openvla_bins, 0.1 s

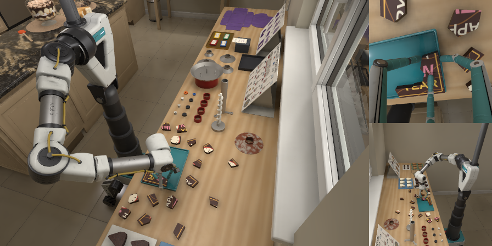R -105 272 1096, -1 64 77, -85 40 -34, 48, tips 0 -30 199, 26 15 200, -27 16 200. Base. Camera 1002, -5 -69 -72

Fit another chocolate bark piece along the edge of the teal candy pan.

128 126 126 126 129 128 87 128 124 128 131 130 128 125 129 128 128 128 128
